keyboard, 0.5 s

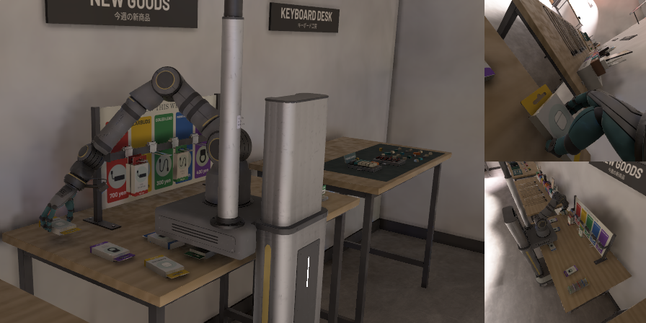R -512 566 1572, -14 98 10, -61 -1 -79, 52, tips 13 7 104, 18 72 106, 3 72 105. Base. Camera 622, 1 22 97, 100 -3 0

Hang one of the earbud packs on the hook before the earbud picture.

> d7 r16 w3 x15
